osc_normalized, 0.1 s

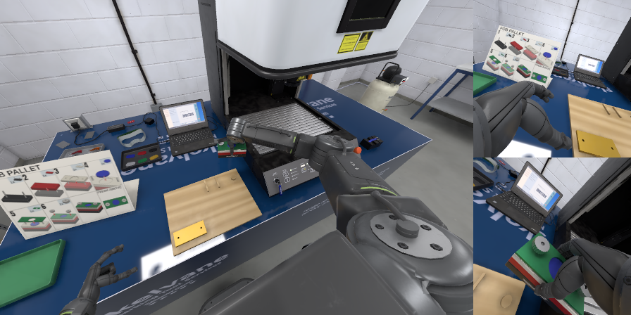R 622 -250 204, 0 0 -100, 96 -27 0, 51, tips 16 8 105, 17 72 105, 3 72 105, -11 71 102, -24 75 92. L 361 221 163, 34 -74 -58, -91 -42 0, 74, tips 12 4 104, 20 -83 105, 5 -83 105, -8 -34 55, -18 -32 50. Base. Head -26 47. Camera 128 -36 722, 61 -30 -73, -44 -90 0

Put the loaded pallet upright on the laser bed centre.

[0.000, -0.002, 0.000, 0.000, 0.000, 0.000, 0.09, 0.000, 0.000, 0.000, 0.000, 0.000, 0.000, 0.000, 0.000, 0.000, 0.000, 0.000, 0.000, 0.000, 0.000, 0.000, 0.000, -0.002, 0.001, 0.000, 0.000, 0.000, -0.84, 0.000, 0.000, 0.000, 0.000, 0.000, 0.000, 0.000, 0.000, 0.000, 0.000, 0.000, 0.000, 0.000, 0.000, 0.000, -0.003, -0.029, 0.004, 0.000, 0.000]
